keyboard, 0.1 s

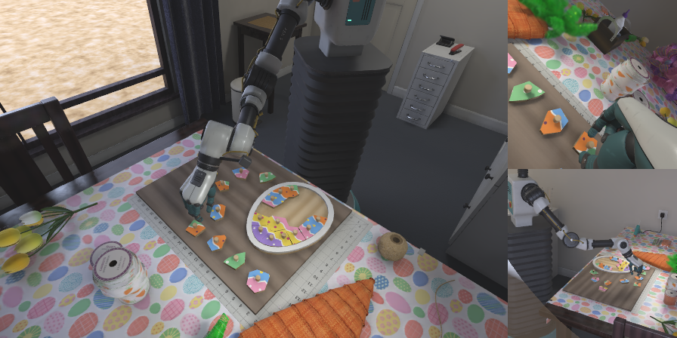R -135 639 516, 1 100 1, -53 1 -85, 11, tips 15 28 124, 15 66 126, 7 44 74, -10 40 66, -21 39 60. Base. Camera 723, 0 67 74, 100 0 0

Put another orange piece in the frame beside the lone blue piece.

> a6 f7
